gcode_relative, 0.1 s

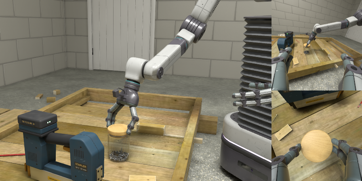R 693 -252 269, 38 14 -91, 35 -94 1, 76, tips 0 -48 145, 12 46 146, -12 45 146. L 440 92 459, 38 -91 -18, -91 -40 10, 126, tips 0 75 145, 12 -74 147, -12 -74 147. Camera 1117 634 658, -47 -85 -24, -88 48 2

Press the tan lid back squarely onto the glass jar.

T1 G91 G1 X-0.4 Y0.7 Z-3.7 A0.0 B0.0 C0.0 S61.1
